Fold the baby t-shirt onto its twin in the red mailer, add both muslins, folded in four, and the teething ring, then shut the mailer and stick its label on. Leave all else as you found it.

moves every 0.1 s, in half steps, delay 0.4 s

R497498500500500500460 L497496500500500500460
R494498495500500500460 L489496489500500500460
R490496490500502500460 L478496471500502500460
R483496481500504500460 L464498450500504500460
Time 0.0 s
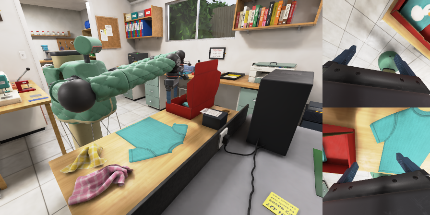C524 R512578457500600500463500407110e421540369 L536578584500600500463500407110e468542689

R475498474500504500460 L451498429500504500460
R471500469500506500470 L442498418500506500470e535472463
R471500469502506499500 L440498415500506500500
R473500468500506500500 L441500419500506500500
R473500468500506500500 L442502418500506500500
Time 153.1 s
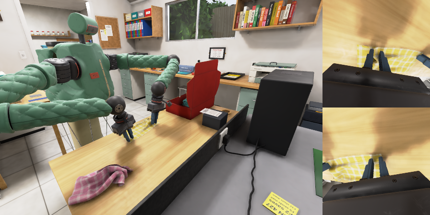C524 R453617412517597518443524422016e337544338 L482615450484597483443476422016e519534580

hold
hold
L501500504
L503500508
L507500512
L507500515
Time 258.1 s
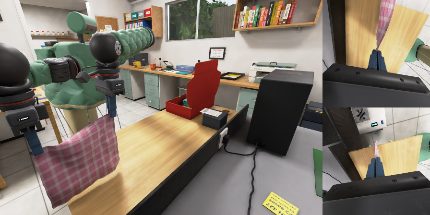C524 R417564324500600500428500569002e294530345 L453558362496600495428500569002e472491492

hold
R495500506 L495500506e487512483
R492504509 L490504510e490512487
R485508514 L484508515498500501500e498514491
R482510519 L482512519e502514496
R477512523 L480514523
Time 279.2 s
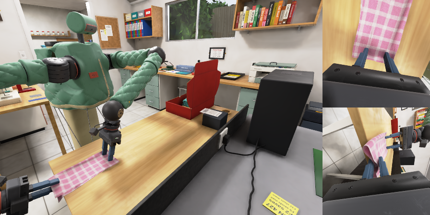C524 R401616344565531569521405522016e271529356 L433617378480596479427500569046e488517500

R498496501499500498497
hold
R500496503500500500500
hold
hold
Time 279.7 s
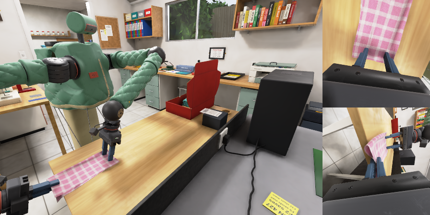C524 R401616344565531569521405522002e271529356 L433617378480596479427500569046e488517500

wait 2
R498496501498500501500 L501496504502500499504
R500496503497500502500 L502486506503500498500
R500490503495500504500 L502472509503500498500
R501484504495500504500 L504460512502500496500
R502478506490500507500 L507456520501500494500e496470501
R503474508487500513500 L511456527500500490500
R507466512482500516500e489496506 L515456539499500488500
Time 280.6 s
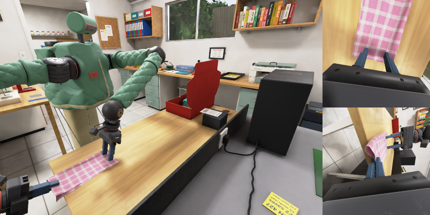C524 R401617344565532569522405523002e270529356 L433617379480596480427500569050e487517500

R511458514479500521500 L516456551497500487500
R512454516477500523500 L517458562493498485500
R513460517477500523500 L517464565492498483500e503438533
R513468517476500521500 L517468568494500482500e496432531
R513470517474500522500 L515468572494500479500
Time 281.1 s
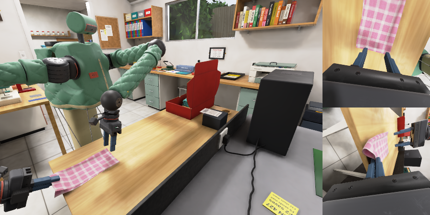C524 R402612345561544565530410532002e267527358 L436607384487597480428504569050e488505504

R513474517474500522500 L513470576491498479500
R516476518475500524500 L511476577491498479500e486434531
R517478519475500524500 L508480577491498479500e481438525
R519480521475500524500 L507484575491498479500e480444520
R517484522474500522500 L502492569490498480500
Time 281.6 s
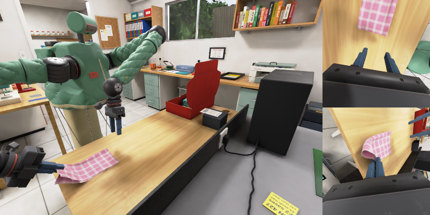C524 R405602349550568553547427550002e265523360 L441598401502597474429520568050e489484516

R517486522474500522500 L503498566490498480500
R517486522475500524500 L499500564489496479500
R518488524475500524500 L499500564486496478500
R518490524474500525500 L495502562486498478500
R518490524474498525500 L493504560487498480500
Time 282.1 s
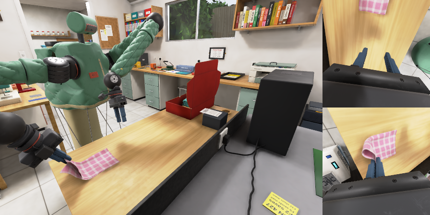C524 R410598354533587535560451564002e270522356 L443594420521592466433539563050e485467525

R521490524475498524500 L491506557487496480500e495506484
R522494526474500522500 L490508556487496480500
R522498526474500522500 L489508554487498480500
R522500526474500525500 L487510555487498480500
R525502529475500524500 L487512553485498481500
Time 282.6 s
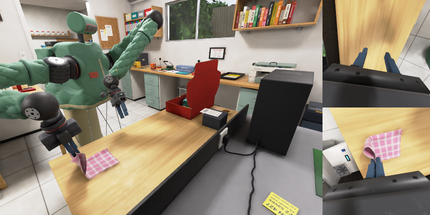C524 R415595359513598514567481571002e282526350 L443594436538581456441558556050e485464528

R526506531474500525500 L483516551485498481500e490534450
R525510529474500525500 L484520548485496481500e489542443
R523512527474500522500 L482520542485496481500e505564451
R523514530474500522500 L479520539488498484500e524590469
R523516530477500523500e598536493 L481520535490500487500e531596481
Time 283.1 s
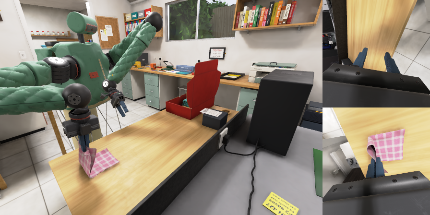C524 R421596365492599492568512572002e303536342 L440597450552567447452574546050e484468522

R519516525482500519500e585514496 L485516527491500489500e531584488
R515514519485500514500e566490497 L486514518492500493500e520564490
R511514517486500511500e560472497 L487512515494500495500e507544487
R509514516487500510500e562462498 L488510514495500494500
R511514514489500511500e562458498 L490510513495500494500
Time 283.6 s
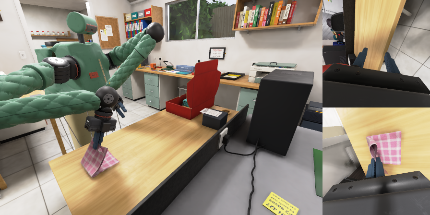C524 R428600372472591470562541566002e329546339 L436603460562552441463585536050e487485512

R509512511490500510500e553466500 L491508512496500495500
L496504508
hold
hold
R498496504
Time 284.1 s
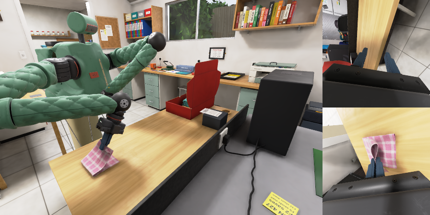C524 R432604376462583459557556560002e345539338 L433607463565545438468589531050e488497507

hold
L501500502
hold
L498500501
hold
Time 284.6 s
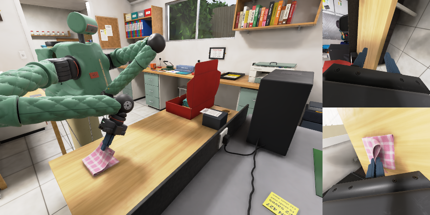C524 R432606377460581457555559559002e348537338 L432607464565544438469590531050e487498506

hold
hold
R501500504
R505504506e516492501
R507510510e524486502
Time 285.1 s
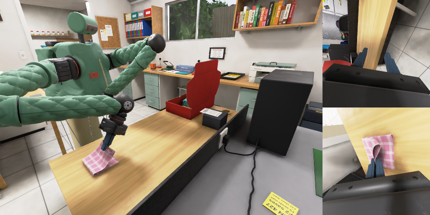C524 R432606377460581457555559559002e348537338 L433608464565544438469590531050e487498506

R509514511e524492502
R506518511e521496501
R503518508e520498503
R502518506e520496503
R502518506e520496503
R501516504e517496502
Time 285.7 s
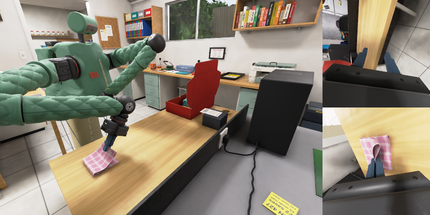C524 R434608378460581457555559559002e351535338 L433608464565544438469590531050e487498506

R501510504e511502501
hold
hold
hold
hold
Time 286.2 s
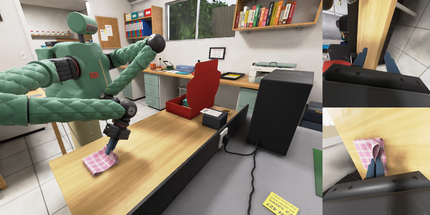C524 R435614379460581457555559559002e355533339 L432608464565544438469590531050e487498506

R498498501500500500514
hold
R500496503
hold
hold
hold
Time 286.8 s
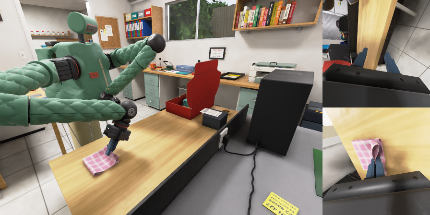C524 R435615379460581457555559559003e355533339 L433608464565544438469590531050e487498506

hold
R501498504502500496500
R505498506507500492500
R506498508511500489500
R510498510513500487500
R511498511515500486500
R514498515515500486500
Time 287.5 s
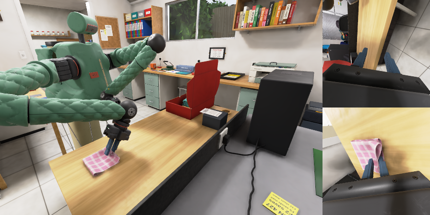C524 R435615380461582458556557560016e355533339 L433608464565544438469590531050e487498506

R516498518516500485500
R519498518516500485500
R514494515515500486500
R510488513513500487500
R504476512513500487500
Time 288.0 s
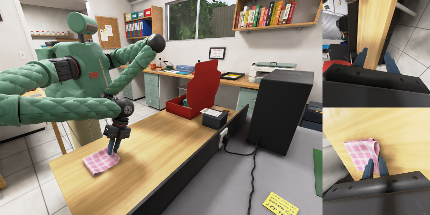C524 R438615382471591469562542566016e349534338 L432608464565544438469590531050e487498506

R503466510511500489500
R500464507508500491500
R500470507
R500480503503500498500
hold
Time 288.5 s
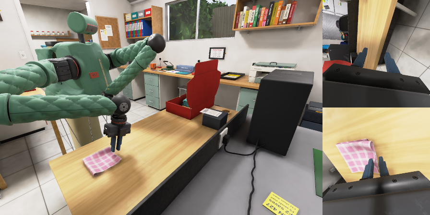C524 R441612385482597481566526570016e343534338 L433608464565544438469590531050e487498506

hold
hold
hold
R493494498502502499540
R486490491506502498500
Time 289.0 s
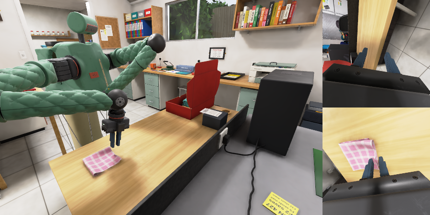C524 R442607386486598485567521571016e339533338 L433608464565544438469590531050e487498506

R477490483509502496500
R473490478511504494500
R472492476514504495500
R475496477514504495500
R475502477514504495500
R476508478512504496500
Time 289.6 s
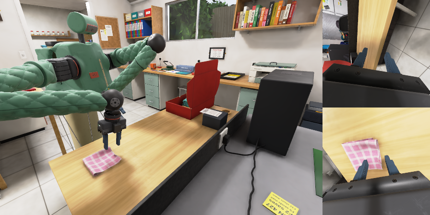C524 R438607383488599490568516571056e333533338 L432608464565544438469590531050e487498506

R477514480510504497500
R481520485509502496500
R488524491
R493524498502502499500
R498522501
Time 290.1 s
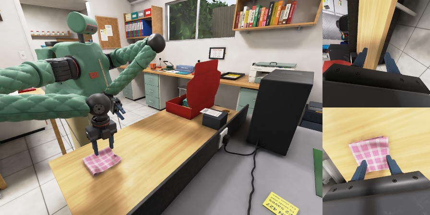C524 R432608377492600502571504570056e318533339 L433608464565544438469590531050e487498506

R498520501500500500500
R500516503
R500512503
R500506503
R498502501e510494497
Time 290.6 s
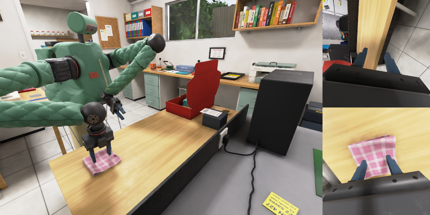C524 R430614375494600506572501569056e314535340 L433608464565544438469590531050e487498506

Re509494498
hold
hold
hold
hold
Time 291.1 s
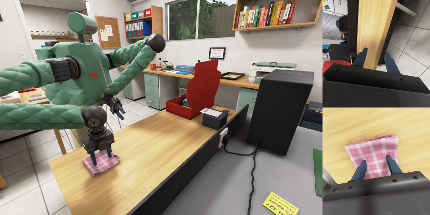C524 R430617374494600506572501569056e314535340 L432608464565544438469590531050e487498506

hold
hold
R498498501
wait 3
R501498512
R504498525 L500500503
R509498538
R511498547500498500500 L498502504
R513498553
R513498553 L497502502499500498500
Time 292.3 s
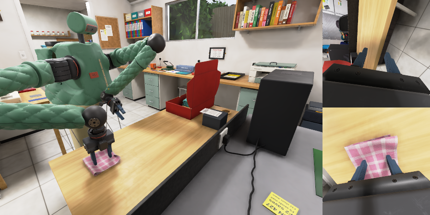C524 R430617376494600506572500569056e315534340 L432608464565544438469590531050e487498506

R512498551 L497502502
R510498553 L497502502
R510498553501498502500 L498502504
R513498553
R513498553 L498502504
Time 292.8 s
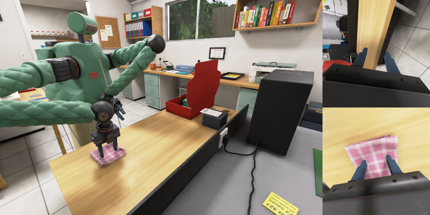C524 R433617388494600506572500570056e322535339 L432609464565543438469590530050e487499505

R512498551e546496498 L500502503499500498500
R512498551e547498499 L498502501e508514504
R511498554500498500500 L497502502e518524514
R510498553 L500502503e521532521
R512498551 L500502503e520526520
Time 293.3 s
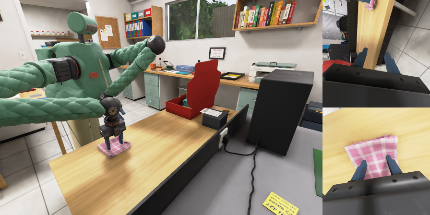C524 R437618401493600506571500570056e332536338 L432610464565543438469590530050e487501504

R512498551 Le514518515
R510498553500498500500 L498500501
R510498553 L498502501
R512498551
R512498551 L500502503
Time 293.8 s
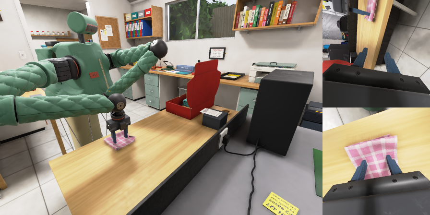C524 R440618414493600506571500571056e343536338 L432611464566543438470590530050e491507507

R510498553501498502500e553500507 L500502503
R510498553
R510498553 L497500502
R510498553 L497502502
R510498553 L498502501
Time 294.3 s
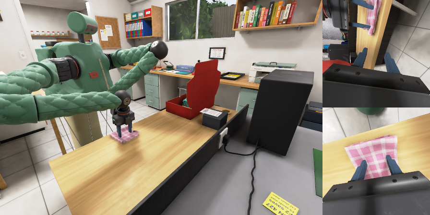C524 R443618427493600506570500572056e356538339 L432612464566542438470591530050e491508507

R510498553500498500500 L500502503
R512498551 L500502503
R509498541
R506498531e529504508
R501498517e518498507
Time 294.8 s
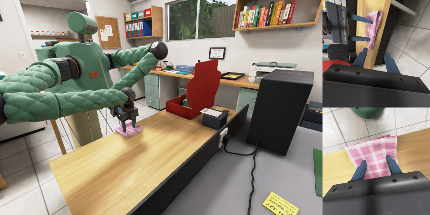C524 R446617440493599507569500572056e370538342 L432613464566542438470591530050e491509506

R499498508 L498498501
hold
hold
hold
L503502498
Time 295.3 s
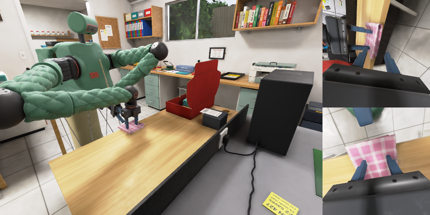C524 R448617448493600507569500573056e380539345 L432613464566542438470591530050e491510506

L507506492
L512510486
L514510482
L517508479
L518504481e515510523
L517500482e526518533
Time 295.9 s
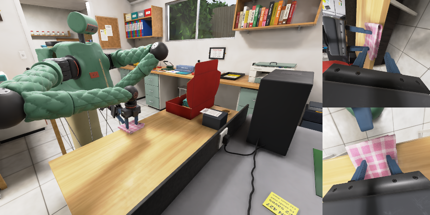C524 R448617448493599507569500573056e380539345 L433615463566543438470591530050e491510506

L516500485e526518533
L516500485
L515500486
L511498489
L508498494
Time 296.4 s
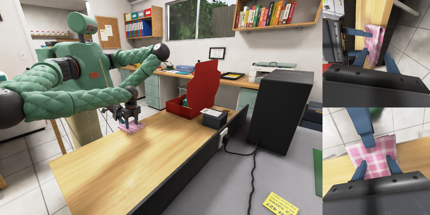C524 R448617448493599507569500573056e380539345 L438617457566542438470591530050e494512510

L503498498
hold
hold
hold
hold
